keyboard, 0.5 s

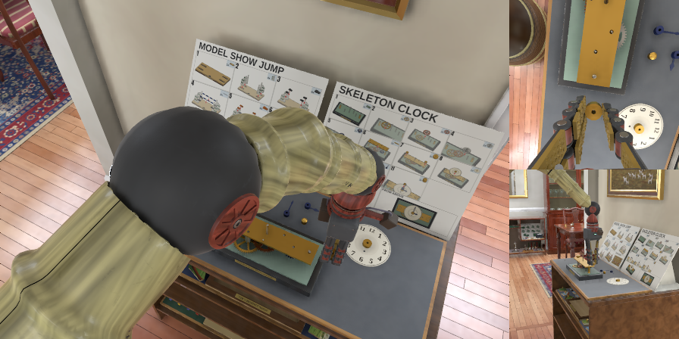R 180 772 411, 1 100 1, 27 -1 96, 23. Base. Camera 895, 1 77 64, 100 -1 0

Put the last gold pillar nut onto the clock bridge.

> a41 r5 w12 q46 x10
